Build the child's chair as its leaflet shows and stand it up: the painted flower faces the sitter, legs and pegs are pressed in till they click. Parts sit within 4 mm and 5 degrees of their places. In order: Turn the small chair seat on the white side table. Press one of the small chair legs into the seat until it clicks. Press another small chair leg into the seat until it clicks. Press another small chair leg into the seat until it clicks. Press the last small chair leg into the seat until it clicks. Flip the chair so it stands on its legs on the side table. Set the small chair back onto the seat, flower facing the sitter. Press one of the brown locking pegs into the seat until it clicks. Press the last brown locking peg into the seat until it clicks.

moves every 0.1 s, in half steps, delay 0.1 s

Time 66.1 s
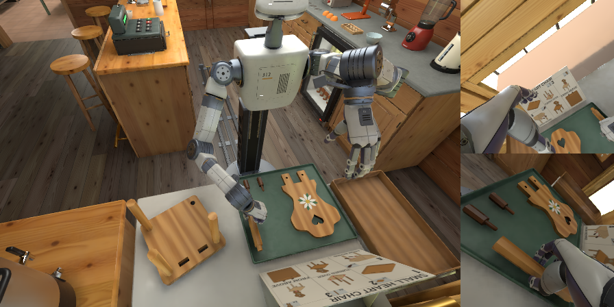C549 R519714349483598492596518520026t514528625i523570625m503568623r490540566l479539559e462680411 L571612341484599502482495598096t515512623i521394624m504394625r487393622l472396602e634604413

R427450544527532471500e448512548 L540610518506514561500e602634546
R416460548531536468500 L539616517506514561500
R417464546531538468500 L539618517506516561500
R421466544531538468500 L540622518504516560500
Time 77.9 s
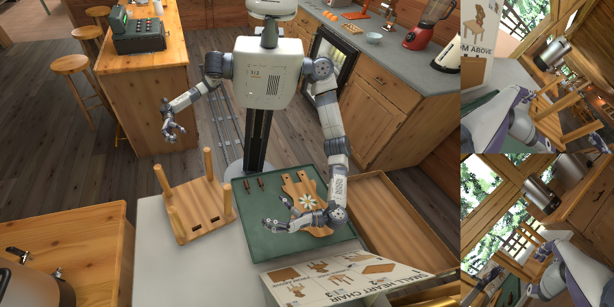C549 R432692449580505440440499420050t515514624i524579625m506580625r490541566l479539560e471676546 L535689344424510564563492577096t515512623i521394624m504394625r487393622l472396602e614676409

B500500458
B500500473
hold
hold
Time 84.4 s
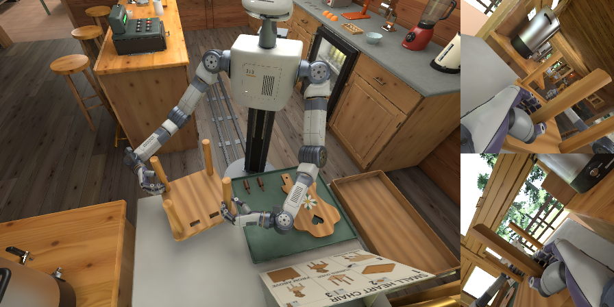C549 R427691378599493485485497401024t515527624i521566626m504566625r488565622l472562609e430684473 L496691353437504578578494563024t515473624i522434625m505433626r487431622l472437609e587678400

R504430497535504488500i500484495l499500500 L501432489536502486500
R503436499538502485500 L501440489540502486500
R503440499542502483500 L502444492541502484500
R504446497542502483500 L502448492543502485500t504469488i499518494m500511496
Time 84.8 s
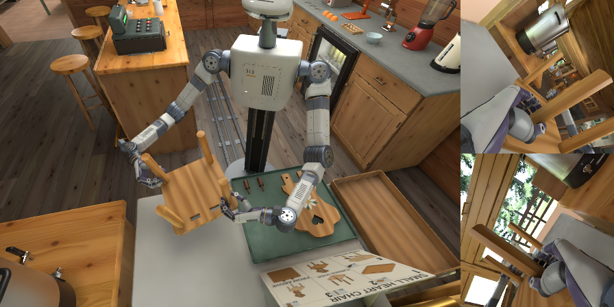C549 R427678377598490481483520403024t515526624i521566625m504566625r488565622l472563609e426682481 L496678351439492579577475558024t515473624i522434625m505433626r487431622l472437609e591674396

R504452497542502483500 L502456492544502484500
R504460497541502484500 L503462490541502484500
R504464497542502483500 L502468492542502483500
R505472498542502483500 L502474492542502483500
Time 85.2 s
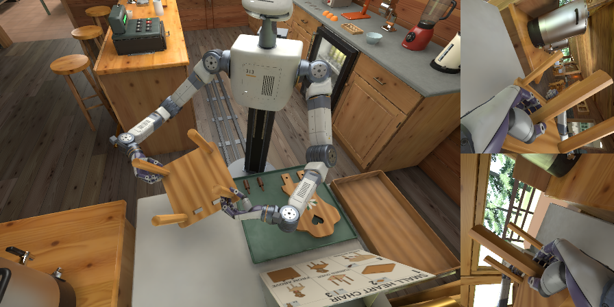C549 R428670376596485475486550414024t514526624i521566626m504566625r488565622l472563609e418675485 L496669349438476575574450545024t514473624i522434625m504433626r487431622l472437609e592669393

R505476498542502483500 L502480492542502483500
R505484498542502483500 L504486493541502484500
R505488498542502483500e473464500 L504492493542502483500
R505494498542502483500 L504498493542502483500
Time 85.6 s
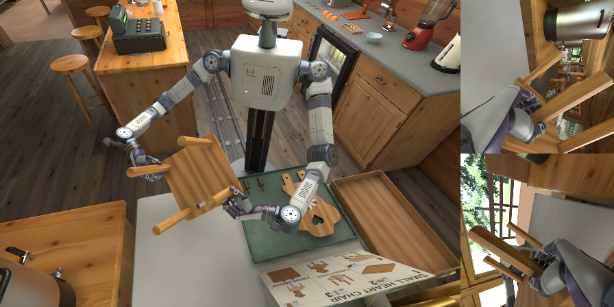C549 R428667375594482470491570429024t514527624i521566626m504566625r488566622l472563609e414670485 L496666347436465568569435531024t514473624i522434625m504433626r487431622l472437609e592667391

R507498499542502483500 L504500493542502483500t506469488l500502500
R507500499543502481500t505528490i499484495r500494498l501498500 L504502495542502483500e500488491
R506502501543502481500 L504504495543502481500
R506500501542502483500 L504504495543502481500
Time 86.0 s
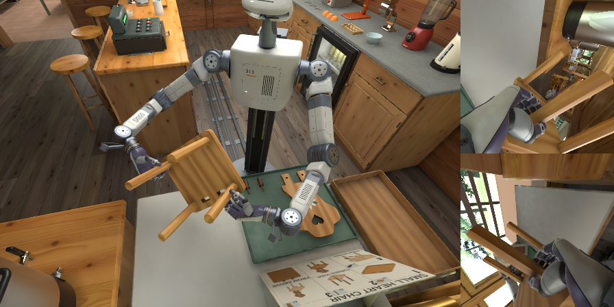C549 R429667374591481464499587450024t514527624i521566626m504566625r488566622l472563609e410665484 L497667345433455558562422511024t515473624i522434625m504433626r487431622l472437609e591666390

R506502501542502483500 L504504495543502481500
R506502501543502481500 L504502497542502483500
R506502501543502481500 L505504498540504482500
R506500501541502480500 L505504498541504480500
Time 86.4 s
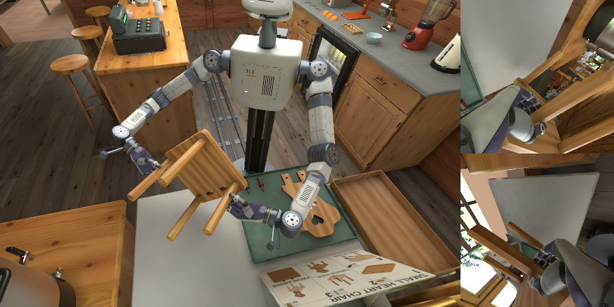C549 R430668373588481457509596475024t515527624i521566626m504566625r488566622l472563609e408662482 L497668344428449546552416488024t515473624i522434625m504433626r487431622l473438609e591664389

R508500502540502482500 L505502498541502480500
R507502504540502482500 L504502500543502481500
R507500504541502480500 L506502501543502481500
R507502504541502480500 L504502500541504480500
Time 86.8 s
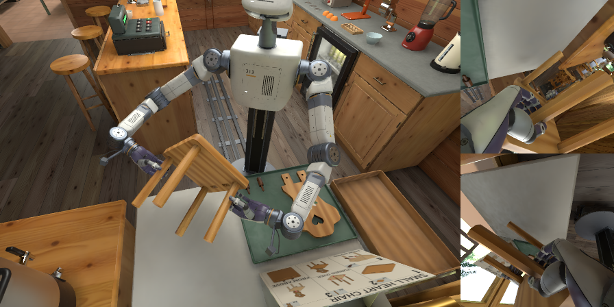C549 R431669373586483451520598500024t515527624i521566626m504566625r488566622l473563609e408659478 L498669343422447533542416465024t515473624i522434625m504433626r488431622l473438609e590663388

R507502504543502481500 L504502500541504480500e499488493
R507500504541502480500 L504500500541504480500
R508500506541502480500 L505500503541502480500t505470489i498518494
R508500506541502480500 L505500503541502480500
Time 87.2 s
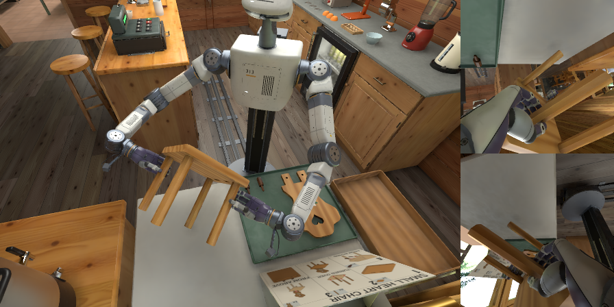C549 R432670373583486446532592525024t515527624i521566626m504566625r488566622l473563609e408658474 L498670342416450521531424443024t515473624i522434625m504433626r488431622l473438609e590662388

R507500508541502480500l499499500 L505502504541502480500
R505502507541502480500 L503502504541504480500
R505506507542502478500 L503502504541504480500
R505508507539502479500 L503506504541504480500
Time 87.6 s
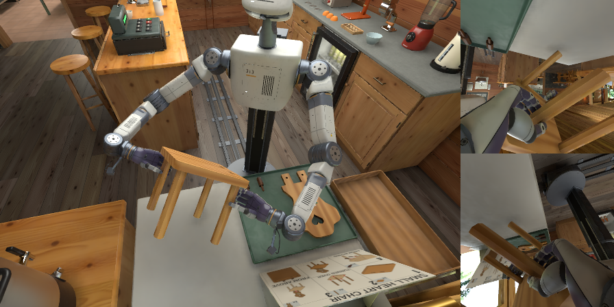C549 R433671374581491442543577547024t516527624i521566626m504566625r488565622l472563609e408657470 L499671342410457510521438425024t516473624i521434625m504433626r488431622l473438609e591662387

R505512507539502479500t503528490i499482494l500498500 L505510504541504480500
R506516510539502479500 L504514506541504480500
R506522510540502477500 L504520506539504479500
R505524509539502479500l500500499 L504524506539502479500t503470489e493498496
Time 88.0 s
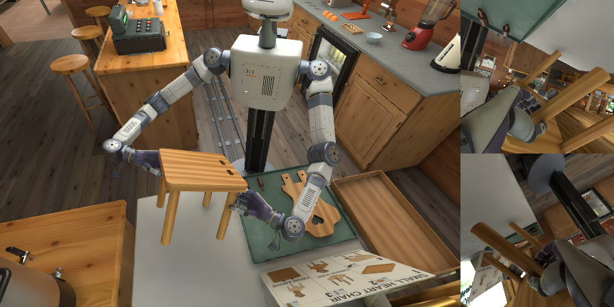C549 R434674375579496439553557563024t517527624i521566626m504566625r488565621l472562609e410658467 L499674342405467502513458410024t516473624i521434625m504433626r488432622l472439609e590661387

R505528509539502479500 L504524506539502479500e491498496
R505526509539502479500 L504524506541504480500e487496498
R506526510539502479500t500528490l501499500 L504522506541504480500
R505524509537500480500 L504522506536502482500t501471489r501505499l500499500
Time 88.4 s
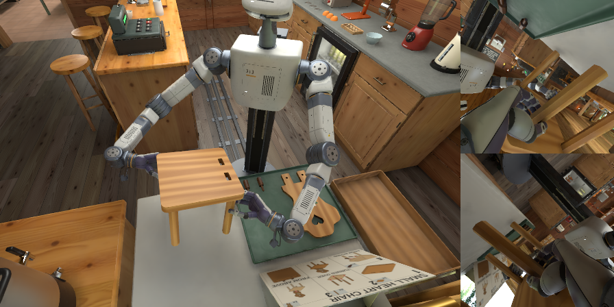C549 R435680377578501437560531574024t518527624i520567626m504566625r488564621l472562608e412659463 L499680342402481496507481402024t517473624i521434625m504433626r487432622l472439609e588661387

R504520506528500485500 L502518505527502486500
R502514505518500491500 L502514505518502491500
R501506503
Rt497528490 Lt499471489l500501500
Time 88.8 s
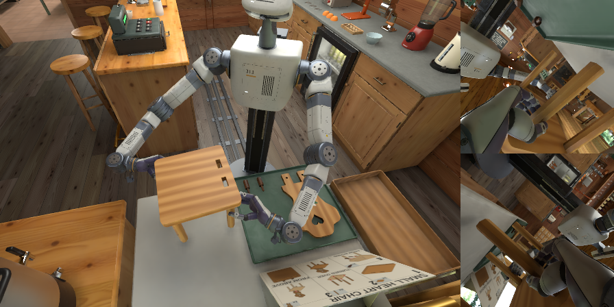C549 R435684378578505437562513578024t519527624i520567626m504565625r488562621l473560609e415661460 L500684343401490495506497400024t518473624i521434625m504434626r488434621l472438609e586662387

hold
Lt498472489
hold
Rt496527490
R501496503 L503496504
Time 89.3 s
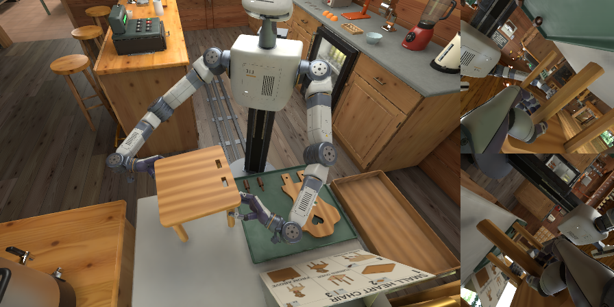C549 R435684378578505438562512578024t518527624i520567626m504565625r488562621l473560609e415661460 L500684343401491495506497400024t518473624i521434625m504434626r488434621l473439609e586662387

Lt497471489
Rt495527490
R501494503
hold
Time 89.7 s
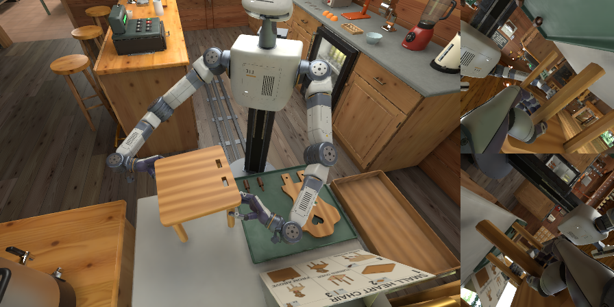C549 R435684378578505438562513578024t518527624i520567626m504565625r488563621l473560609e415661460 L500684343401491495506497400024t517473624i521434625m504434626r488434621l473439609e586662388

R501496503
hold
hold
Rt494527490 Lt497472490r500503500
R502498501
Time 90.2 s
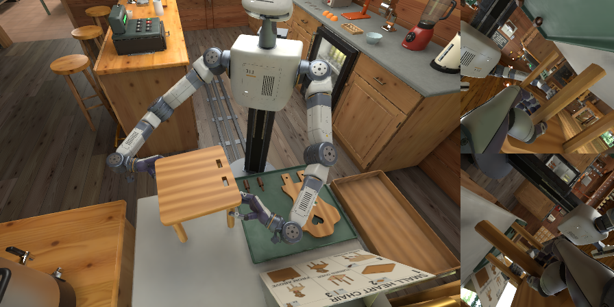C549 R435684378578505438562513578024t517527624i520567626m504565625r488563621l473560609e415661460 L500684343401491495506497400024t517473624i521434625m504433626r488434621l473439609e586662388

R504508502497500501500 L505506503
R505518503 L507518504497500501500
R505524503 L507524504
R502522501 L505522503
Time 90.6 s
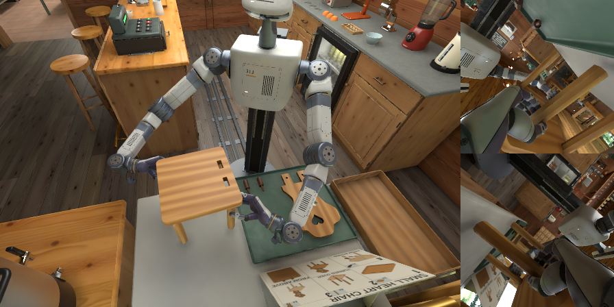C549 R436687378578505438561513578024t516527624i520567626m504565625r488563621l473561609e415662460 L500687343401490495506496400025t516473624i521434625m504434626r488433622l473439609e586662388

R502518501 L503518504500500500500
R501514503 L501516503t497472490i500517494r500504499
R501508503
L501504503
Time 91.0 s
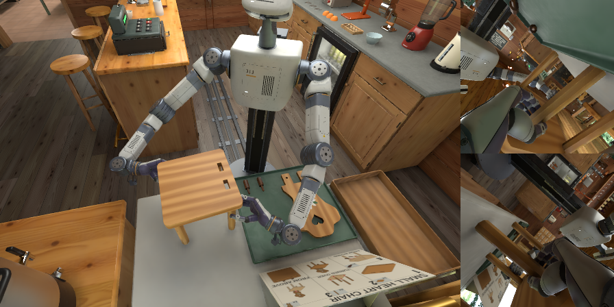C549 R436690378578504437562513578024t516527624i520567626m504565625r488563621l473561609e417663459 L501690343401490494506496400024t516473624i521434625m504434626r488434622l473439609e584663388

hold
hold
R499506502t497514496i501491498m500496499r500498499 L502504501t498485496i500508498m500505498r500502500
R499504502t501500500i501500500m500499500r500499500 Lt501500500i500500501m500501500r501500500
Rt500498500i500502500m500502500r500502500l500502500 Lt500502500i500498500m500498500r500498500l500498500
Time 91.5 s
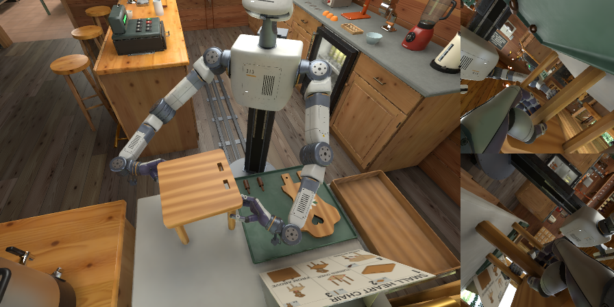C549 R436690378578504438562513578025t515526624i520567626m504565625r488563621l473561609e417663458 L501690343401490494506496400025t515474624i521434625m504434626r488434622l473439609e583663388

Rt501497500i499504500m500505500r500505500l500505500 Lt500504500i500496500m500496500r500495500l500495500
Rt500491500i499510500m500511500r500513500l500515501 Lt500509499i500490499m500489499r500489500l500485500
Rt500478499i500521499m500521500r500521501l498525501 Lt500522499i500478499m500479499r500484500l499475500
Rt500478499i501521499m500520500r500519502l498524500 Lt500521500i500478500m500480500r500479500l499477500
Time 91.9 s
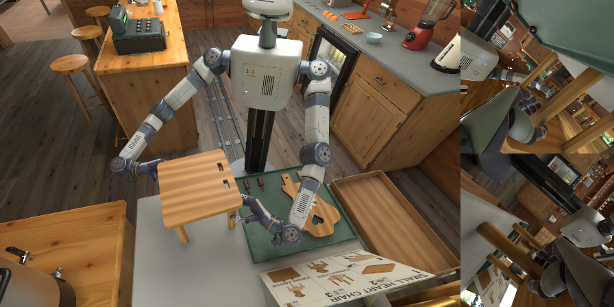C549 R436691378578505437562514578039t516519624i519574626m504573625r487571621l473570610e417663458 L501691343401490494506496400039t515481624i521427625m504426625r488426622l472429609e582663388

Rt500486500m500515500r500517500l500518497 Lt500514500i500485500m500485500l501485499
hold
Lm500498500r500497499l501496499
hold
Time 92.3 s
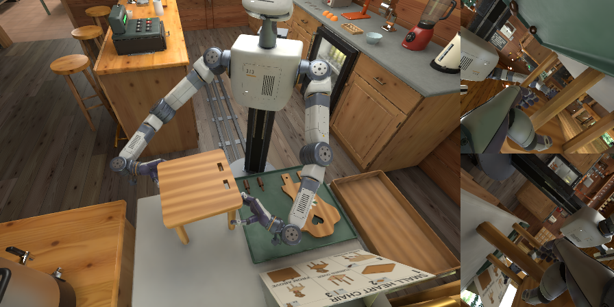C549 R436691378578505437562514578075t515501624i520592625m504591626r487591622l473590609e417663458 L501691343401490494506496400075t515498624i521408625m504408625r488408622l473409609e582663388

L500498500
R499498502
L502498501
R499498502
L502498501
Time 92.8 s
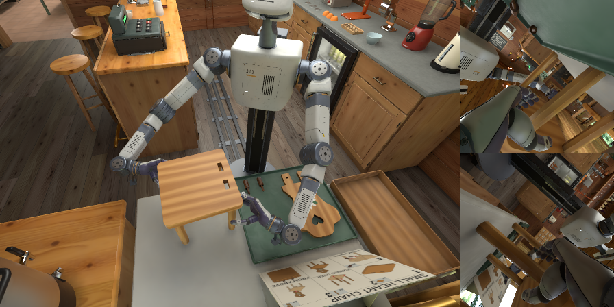C549 R436690378578505437562514578075t515501625i520592625m504591626r487592621l473590609e417663459 L501690343401490495506496400076t515499624i521408625m504408625r488408621l473408608e583663388

R501498503
R500500504500502500500
R495506515500510500500
R490516533500524500500e472510584 L502498501
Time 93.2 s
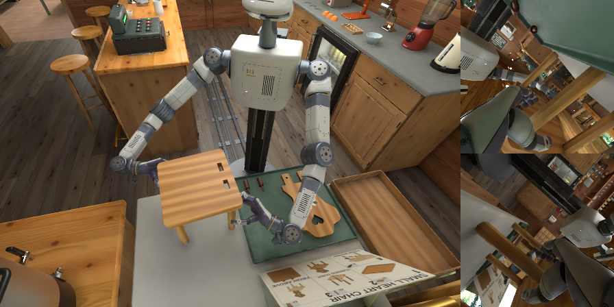C549 R436690378578505437562514577075t515501625i520592625m504591626r487592621l473590609e416663460 L501690343401490494506496400076t515499624i521408625m504408625r488408621l473408608e584663388

R491524549500538500500
R499524557498550499500
R509522558498558499500 L509498500500498500500
R518518554498562499500 L522498495
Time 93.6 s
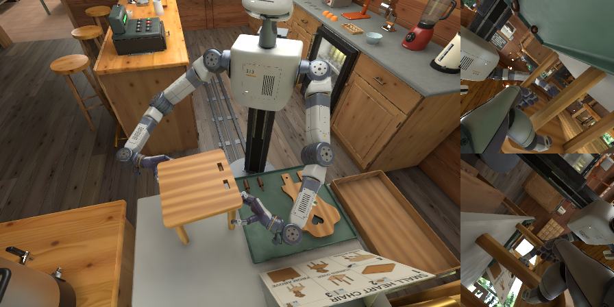C549 R434694385563505422577514563075t515501625i520592625m504591626r487592621l473590609e411665480 L501690343401490495506496400076t515499624i521408625m504408625r488408621l473408608e584663388

R525494553490550506500 L548498492500496500500
R526454551475522519500 L573496491500492500500
R525420545463496531500 L584498497489492499500
R524408538458480535500 L573500509473500496500
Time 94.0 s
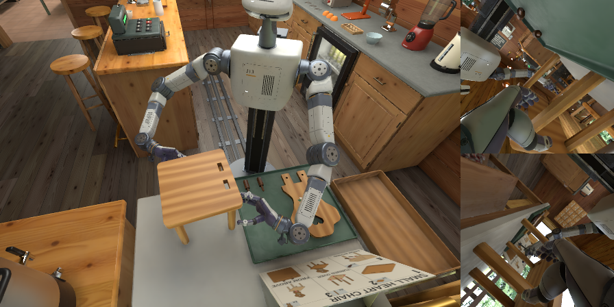C549 R437693394536501407591520536075t516501625i520592625m504591626r487592621l473590609e408660506 L509689342401490492509496400076t515499624i521408625m504408625r488408621l473408608e592664389

R524410528457472537500 L547500523456512494500e570486503
R521414521457468537500 L521500530446520492500e551476496
R522418513456466536500 L506500534444524492500
R527424509456466534500 L499500533443528494500
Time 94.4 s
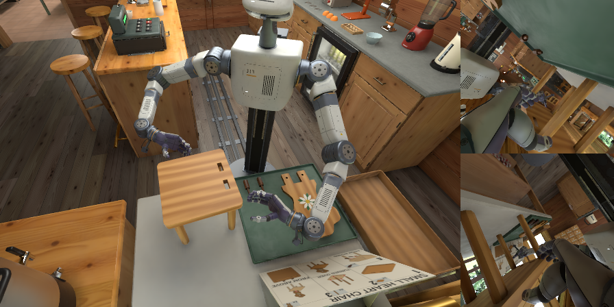C549 R442676400551487415577551539075t515501625i520592625m504591626r487592621l473590609e404650511 L519690346400492498504472404076t515499624i521408625m504408625r488408621l473408608e607663391

R530430502458466535500 L499502533443530494500
R531436495458466535500 L500502531445532495500
R534440490458464535500 L500502531444534497500
R537446484458464535500 L498500530445534498500
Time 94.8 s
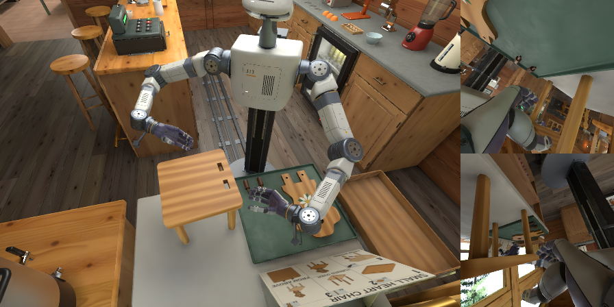C549 R448662402572480434554576535075t515501625i520592625m504591626r487592621l473590609e402647508 L519690353402499518486439422076t515499624i521408625m504408625r488408621l473408608e611659389

R538448481458464535500 L497500530447536499500
R540452477459464533500 L497500530449538500500
R541456471461464534500 L498500528451540500500
R544460466460464536500 L498498528450542502500e503474488
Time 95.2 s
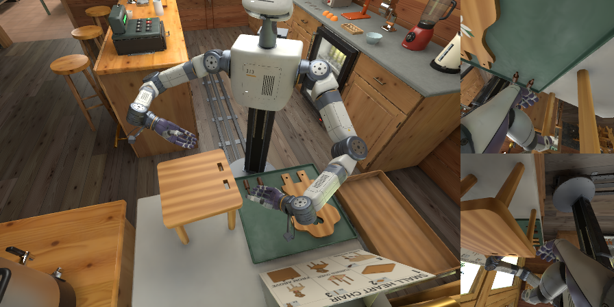C549 R456652400589483458528594522075t515501625i520592625m504591626r487592621l473590609e402651496 L519691359408510539471417452076t515499624i521408625m504408625r488408621l473408608e612656388

R545464462460464536500 L496498527452544503500
R548468461461464534500 L496498527452544503500
R552472458461464534500 L496500527454546502500
R551474454462464537500 L496498527456546503500
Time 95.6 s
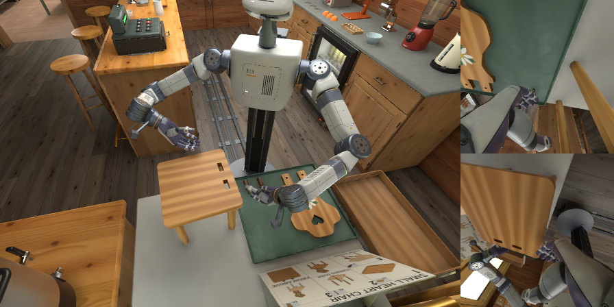C549 R464646394599498483502600500075t515501625i520592625m504591626r487592621l473590609e404653479 L519691365422524557464407490076t515499624i521408625m504408625r488408621l473408608e613652386

R553478450462464537500 L494498526456546503500
R557480448464464538500 L493498528458548504500
R560484445464464538500 L494498526458548504500
R562486441465464541500 L493500528461550503500
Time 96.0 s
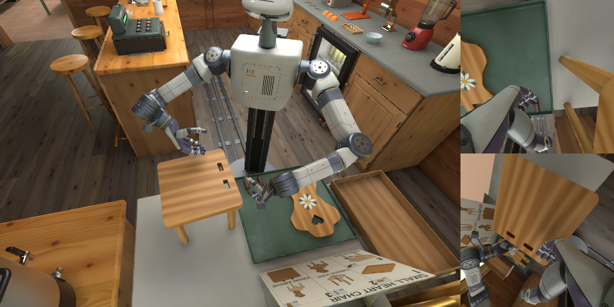C549 R474642386598519505483595474075t515501625i520592625m504591626r487592621l473590609e410651459 L519691370440541569468409527076t515499624i521408625m504408625r488408621l473408608e612649385

R562490437465464541500 L494498526461550503500
R565494436465466541500 L493498528461552503500
R566498434466466541500 L493498528461552503500
R568500433465468543500 L493498528461552503500e493482492
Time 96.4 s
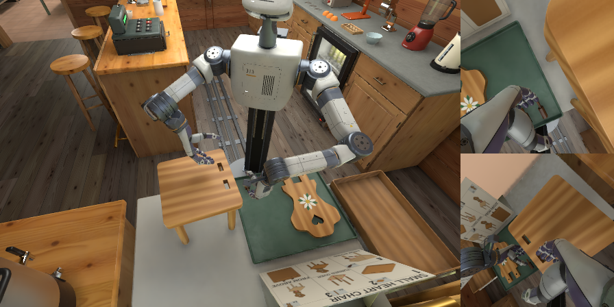C549 R485641375586546520469579447075t515501625i520592625m504591626r487592621l473590609e418645441 L518692376463558572484419557076t515499624i521408625m504408625r488408621l473408608e611647384

R571502428467468544500 L493498528463552502500e493482492
R574508427466468546500 L495498529463552502500e493482492
R575512423466468546500 L493498528464554500500
R577516420466470546500 L495500529464554500500
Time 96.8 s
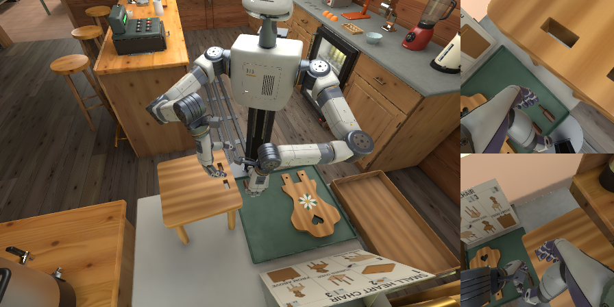C549 R497643363564573524464556425075t515501625i520592625m504591626r487592621l473590609e430636426 L518692381486575564508436576076t515499624i521408625m504408625r488408621l473408608e610644382

R578518418468470547500 L493500528466554501500
R579522416470472548500 L495500529466552501500
R582526413469474549500 L495500529464554500500
R584530410468476551500 L495500529464554500500
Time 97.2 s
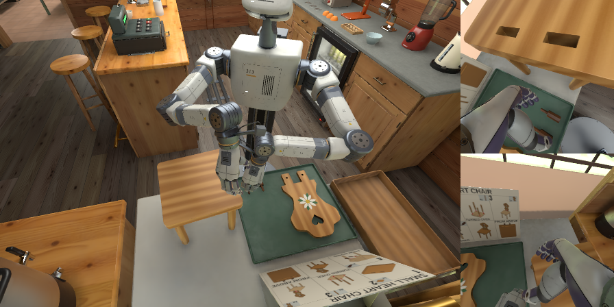C549 R510647347535592517468529410075t515501625i520592625m504591626r487592621l473590609e446628415 L517693385505588547536454581076t515499624i521408625m504408625r488408621l473408608e608642381

R574530421472478544500e601462467 L497502530464554500500
R558524437479484534500e577456480 L497502530464552500500
R535516461485490522500e545466491 L497502530464552500500
R516508481 L494502530462552499500
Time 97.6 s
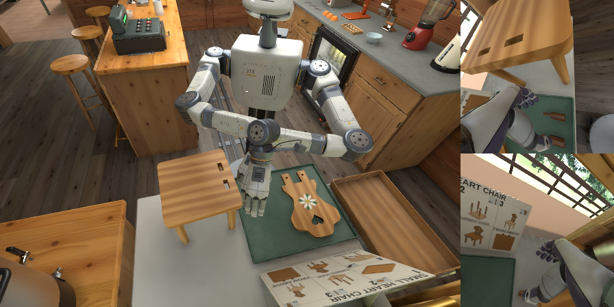C549 R523652332505600504477504403075t515501625i520592625m504591626r487592621l473590609e465620409 L517693389517596521564473572076t515499624i521408625m504408625r488408621l473408608e607640381

R503504495 L495502529462552499500
L497504530462552499500e495488496
L500504527462552499500
L499504529460552500500
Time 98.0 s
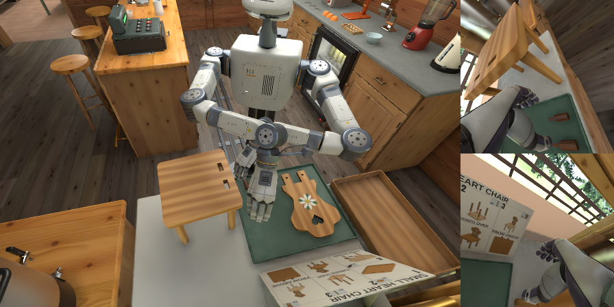C549 R525653330500600500479500402075t515501625i520592625m504591626r487592621l473590609e468618408 L517694394520598491585488552076t515499624i521408625m504408625r488408621l473408608e606639380

L500504527460550500500
L500506527460548500500
L501506525457548501500
L501508525457548501500e504504502
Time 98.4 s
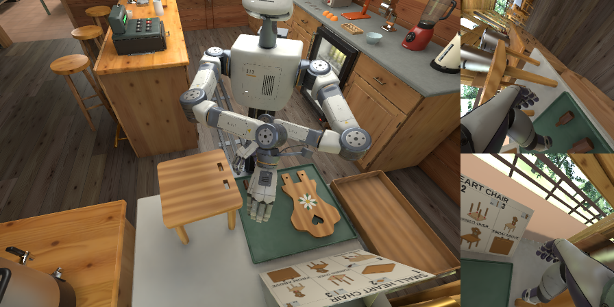C549 R525653330500600500479500402075t515501625i520592625m504591626r487592621l473590609e468618408 L516694397512591460597497523076t515499624i521408625m504408625r488408621l473408608e606639380

L503508526456546503500e504502502
L502508523454544502500
L502506519459538502500
L502506514468530502500
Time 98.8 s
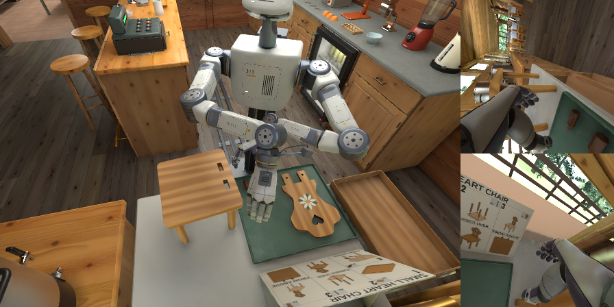C549 R525653330500600500479500402075t515501625i520592625m504591626r487592621l473590609e468618408 L516695401495576435600501493076t515499624i521408625m504408625r488408621l473408608e606639380

L502504510481518502500
L500504504490508502500
hold
hold
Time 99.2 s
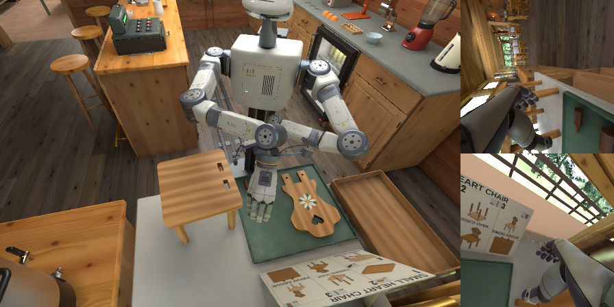C549 R525653330500600500479500402075t515501625i520592625m504591626r487592621l473590609e468618408 L516695403484565425598500479076t515499624i521408625m504408625r488408621l473408608e607641381

L500500500
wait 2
L501500498
R501502498 L499502497
hold
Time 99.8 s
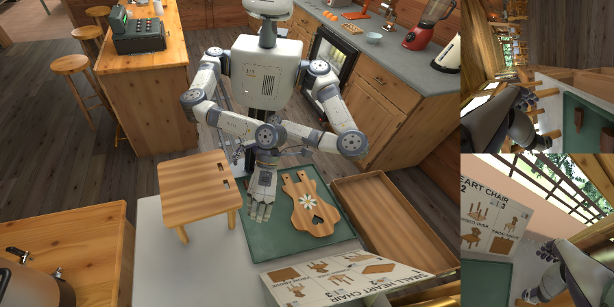C549 R525653330500600500479500402075t515501625i520592625m504591626r487592621l473590609e468618408 L516695403484564425598500479076t515499624i521408625m504408625r488408621l473408608e607641381

hold
hold
B500500501
B500500509
B500500522
